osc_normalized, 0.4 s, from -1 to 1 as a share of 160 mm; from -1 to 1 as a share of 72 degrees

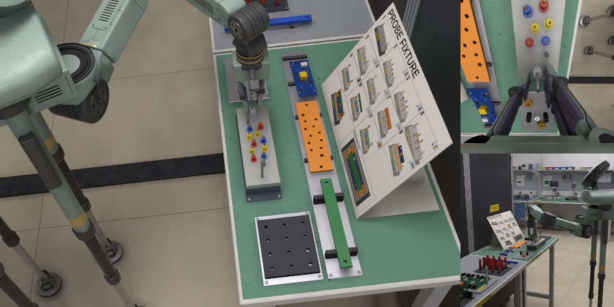R 610 -138 896, 0 0 -100, -93 37 0, 23. Camera 201 -952 1918, 23 55 -81, 89 -45 -6

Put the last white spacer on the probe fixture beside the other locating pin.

[-0.001, 0.001, 0.197, 0.000, 0.000, 0.000, 0.62]
